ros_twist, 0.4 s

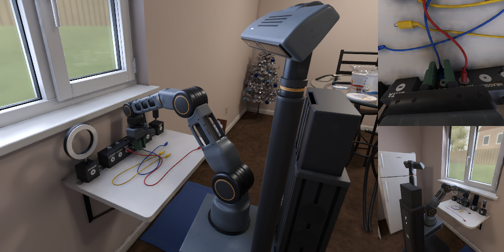R 535 -152 46, -10 1 -99, 10 100 0, 16. Base. Camera -34 656 578, 34 -85 -40, -93 -37 1

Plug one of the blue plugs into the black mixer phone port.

twist: {linear: {x: 0.030, y: -0.004, z: -0.001}, angular: {x: 0.00, y: 0.00, z: 0.00}}
gripper: {position: 0.009}
cmd_vel: {linear: {x: 0.000, y: 0.000}, angular: {z: 0.000}}
